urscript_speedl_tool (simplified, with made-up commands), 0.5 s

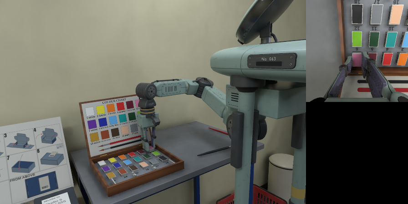R -37 379 894, 0 100 0, -86 0 -50, 24. Base. Camera 422, -1 20 98, 100 6 0

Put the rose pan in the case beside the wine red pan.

speedl(in_tool([0.000, 0.000, 0.038, 0.00, 0.00, 0.00]), a=5)
rq_move(223)
set_base([0.000, 0.000, 0.000])
